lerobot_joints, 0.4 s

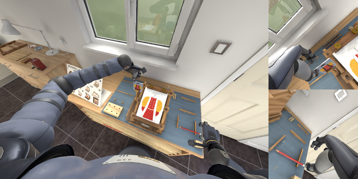R joints -53 48 3 128 -32 -47 77, 316 -412 929, 26 -26 -93, 91 -24 33, 50, tips 15 14 124, 24 79 125, 6 79 125, -10 40 66, -22 39 60. L joints 67 28 -71 97 48 -72 43, 585 42 1092, -3 0 -100, -92 39 3, 24, tips 15 -27 124, 24 -66 125, 6 -67 125, -10 -40 66, -21 -39 59. Torso joints 855. Base. Head 6 52. Camera 125 8 1559, 61 6 -79, 11 -99 0
{"right_j1.pos": -52.7, "right_j2.pos": 47.6, "right_j3.pos": 3.4, "right_j4.pos": 127.8, "right_j5.pos": -31.7, "right_j6.pos": -46.9, "right_j7.pos": 76.6, "right_grip.pos": 52, "right_thumb_x.pos": 15.3, "right_thumb_y.pos": 13.8, "right_thumb_z.pos": 124.2, "right_index_x.pos": 24.3, "right_index_y.pos": 78.9, "right_index_z.pos": 125.1, "right_middle_x.pos": 6.4, "right_middle_y.pos": 79.2, "right_middle_z.pos": 125.4, "right_ring_x.pos": -9.7, "right_ring_y.pos": 40.1, "right_ring_z.pos": 65.9, "right_little_x.pos": -21.5, "right_little_y.pos": 38.8, "right_little_z.pos": 59.7, "left_j1.pos": 67.4, "left_j2.pos": 28.3, "left_j3.pos": -71.4, "left_j4.pos": 97.0, "left_j5.pos": 48.2, "left_j6.pos": -72.1, "left_j7.pos": 42.7, "left_grip.pos": 25, "left_thumb_x.pos": 15.0, "left_thumb_y.pos": -27.4, "left_thumb_z.pos": 124.1, "left_index_x.pos": 23.8, "left_index_y.pos": -66.1, "left_index_z.pos": 125.3, "left_middle_x.pos": 5.9, "left_middle_y.pos": -66.8, "left_middle_z.pos": 125.4, "left_ring_x.pos": -9.7, "left_ring_y.pos": -40.1, "left_ring_z.pos": 66.2, "left_little_x.pos": -21.5, "left_little_y.pos": -39.2, "left_little_z.pos": 59.5, "t1.pos": 854.8, "forward.pos": 0.0, "left.pos": 0.0, "turn_left.pos": 0.0, "pan.pos": 6.0, "tilt.pos": 52.1}

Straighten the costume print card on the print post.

{"right_j1.pos": -52.7, "right_j2.pos": 47.6, "right_j3.pos": 3.4, "right_j4.pos": 127.8, "right_j5.pos": -31.7, "right_j6.pos": -47.0, "right_j7.pos": 76.5, "right_grip.pos": 52, "right_thumb_x.pos": 15.4, "right_thumb_y.pos": 13.9, "right_thumb_z.pos": 124.2, "right_index_x.pos": 24.3, "right_index_y.pos": 79.0, "right_index_z.pos": 125.0, "right_middle_x.pos": 6.5, "right_middle_y.pos": 79.4, "right_middle_z.pos": 125.5, "right_ring_x.pos": -9.8, "right_ring_y.pos": 40.4, "right_ring_z.pos": 65.7, "right_little_x.pos": -21.3, "right_little_y.pos": 38.8, "right_little_z.pos": 59.8, "left_j1.pos": 67.6, "left_j2.pos": 24.9, "left_j3.pos": -72.3, "left_j4.pos": 97.2, "left_j5.pos": 43.9, "left_j6.pos": -77.1, "left_j7.pos": 50.5, "left_grip.pos": 25, "left_thumb_x.pos": 15.2, "left_thumb_y.pos": -27.9, "left_thumb_z.pos": 124.6, "left_index_x.pos": 24.0, "left_index_y.pos": -65.9, "left_index_z.pos": 125.6, "left_middle_x.pos": 5.9, "left_middle_y.pos": -66.7, "left_middle_z.pos": 125.4, "left_ring_x.pos": -9.8, "left_ring_y.pos": -40.9, "left_ring_z.pos": 66.2, "left_little_x.pos": -21.4, "left_little_y.pos": -39.3, "left_little_z.pos": 59.5, "t1.pos": 854.8, "forward.pos": 0.0, "left.pos": -0.1, "turn_left.pos": 0.0, "pan.pos": 6.0, "tilt.pos": 52.1}
